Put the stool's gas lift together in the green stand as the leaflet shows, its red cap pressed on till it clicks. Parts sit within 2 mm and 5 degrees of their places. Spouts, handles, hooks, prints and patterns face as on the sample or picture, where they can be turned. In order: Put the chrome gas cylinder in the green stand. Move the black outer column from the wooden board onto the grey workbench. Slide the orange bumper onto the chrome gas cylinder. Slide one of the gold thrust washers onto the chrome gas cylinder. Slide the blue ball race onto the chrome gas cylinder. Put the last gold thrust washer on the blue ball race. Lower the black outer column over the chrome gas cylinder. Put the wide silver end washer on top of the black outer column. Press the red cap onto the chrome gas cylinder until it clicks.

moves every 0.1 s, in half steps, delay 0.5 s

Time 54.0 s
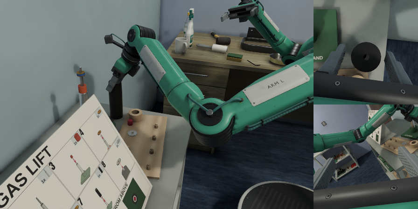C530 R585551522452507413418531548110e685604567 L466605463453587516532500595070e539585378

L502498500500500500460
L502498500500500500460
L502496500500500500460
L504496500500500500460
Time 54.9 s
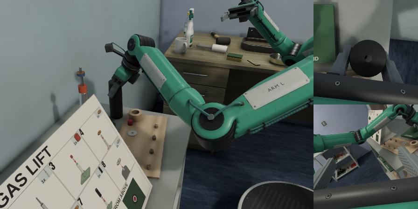C530 R585551522452507413418531548110e685604567 L466611463453587516532500595049e541588378

L504400460502506502500
L506402452500508500500
L506404446500508500500
L506408442500508500500
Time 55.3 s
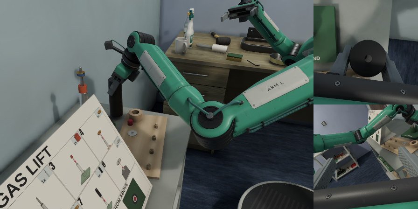C530 R585551522452507413418532548110e685604567 L466607463453587516532500595049e540586378

L502408438500508500500
L501410436500510500500
L501412436500510500500e500470472
L501412434500508500500
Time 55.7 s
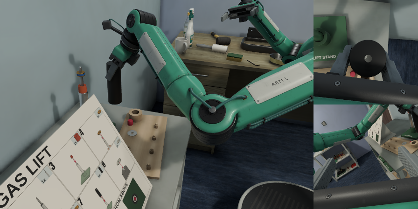C530 R585550522452507413418531548110e685604567 L467588455453586518536500593049e537578372

L499414434500508500500
L495416432500508502500
L494428440502508502500
L490440450
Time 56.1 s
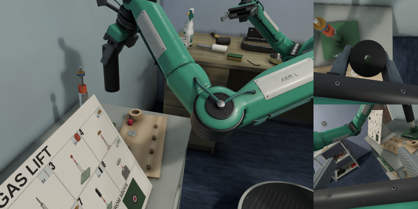C530 R585550522452507413418531548110e685604567 L467569442455587521542500591049e536570364

L488456462500502500500
L488474478
L494486490
hold
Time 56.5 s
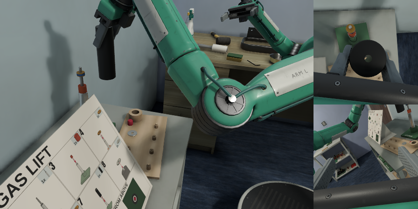C530 R585550522452507413418531548110e685604567 L466552428456587524548500588049e537562358

hold
hold
hold
hold
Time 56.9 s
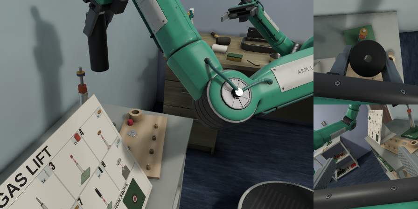C530 R585550522452507413418531548110e685604567 L463543419457587525550500586049e536557356

L506494500
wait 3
L490496508
L472496518
L456498530
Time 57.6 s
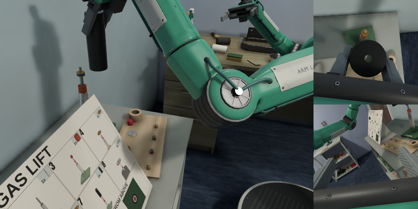C530 R585551522452507413418531548110e685604567 L462543419457587525550500587049e536557356

L446498534
L450502532
L464506524
L482514512
L492524504
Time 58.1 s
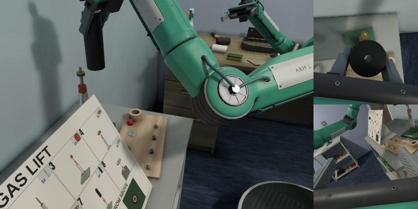C530 R585550522452507413418531548110e685604567 L459543421457587525550500587049e535556359

L500540502
L504556500
L504572500e514542484
L504582500e516548486
